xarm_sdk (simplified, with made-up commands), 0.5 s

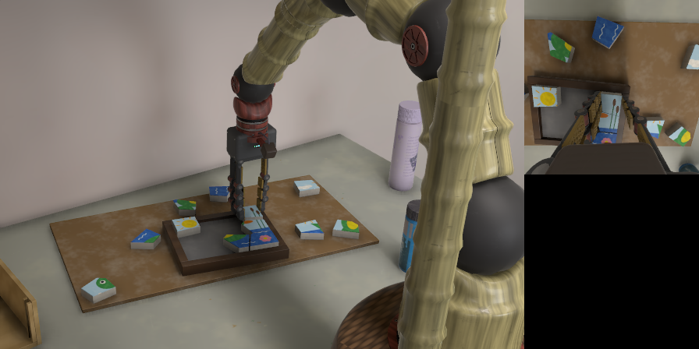R 659 -184 63, 1 -1 -100, -25 -97 1, 41. Camera -343 728 851, 64 -61 -47, -67 -74 4
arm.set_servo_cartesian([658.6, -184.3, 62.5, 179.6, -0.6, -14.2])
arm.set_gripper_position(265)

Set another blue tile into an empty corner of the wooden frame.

arm.set_servo_cartesian([658.0, -185.6, 56.2, 179.6, -0.6, -14.2])
arm.set_gripper_position(229)
